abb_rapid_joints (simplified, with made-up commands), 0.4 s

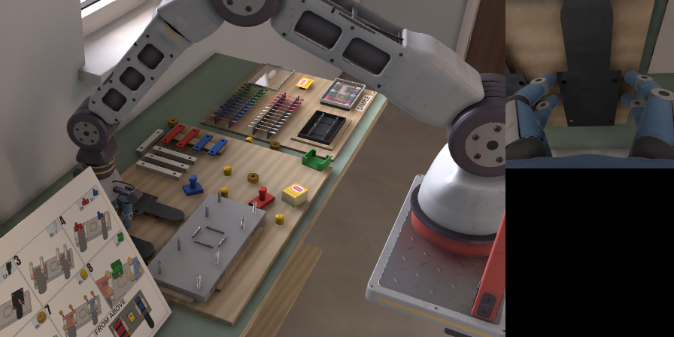R joints -14 60 84 0 36 -75, 879 156 31, 0 0 -100, 1 100 0, 96, tips 18 -55 146, 18 57 147, -18 57 147, -18 -57 147. Torso joints 462. Camera 245 1003 899, 30 -77 -56, -91 -40 6
MoveAbsJ [-14.1,59.7,84.1,-0.1,36.1,-75.4], v10, fine, tool0;
g_MoveTo 95.7;
Set_thumb [18.4,-55.1,146.5];
Set_index [18.4,56.6,146.8];
Set_middle [-18.4,56.6,146.8];
Set_ring [-18.4,-56.5,146.8];
Set_torso [462.2];

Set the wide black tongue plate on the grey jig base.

g_MoveTo 89.7;
Set_thumb [18.4,-52.9,147.2];
Set_index [18.4,52.3,147.0];
Set_middle [-18.4,52.3,147.0];
Set_ring [-18.4,-52.3,147.0];
